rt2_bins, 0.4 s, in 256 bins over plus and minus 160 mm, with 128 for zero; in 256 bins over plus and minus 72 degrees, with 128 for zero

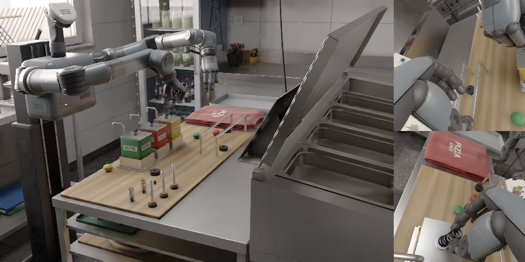R 526 99 186, -21 -10 -97, 33 93 -17, 3, tips 16 33 124, 25 59 125, 6 45 63, -14 43 56. L 624 254 240, -1 0 -100, -57 82 0, 36, tips 17 -21 124, 26 -73 124, 6 -73 124, -13 -40 67. Base. Camera 1389 -1451 649, -41 86 -31, 90 43 -2

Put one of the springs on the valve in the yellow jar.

0 126 127 126 132 121 128 255 128 128 128 128 128 128 128 128 128 128 128 128 128 128 128 128 128 128 160 128 128 128 128 128 128 128 128 128 128 128 128 128 128 128
